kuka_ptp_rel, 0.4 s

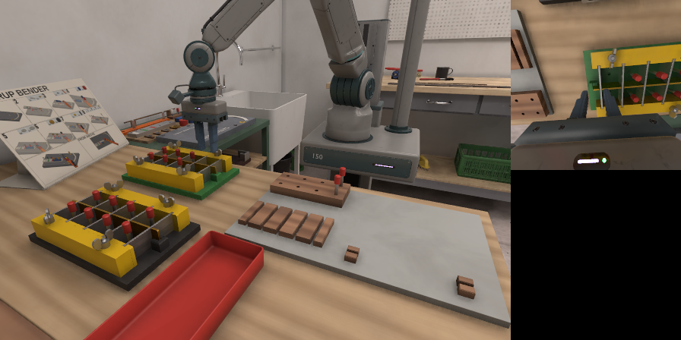R joints 15 29 -28 106 17 49 -50, 452 -289 122, -1 -1 -100, -1 -100 1, 28. Torso joints 503. Base. Camera 1043 167 371, -81 -43 -40, -46 89 -3

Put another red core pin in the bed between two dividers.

PTP_REL {A1 -12.87, A2 -7.45, A3 -1.71, A4 11.12, A5 -2.20, A6 -4.31, A7 10.65}
SET_torso({t1 1.0})
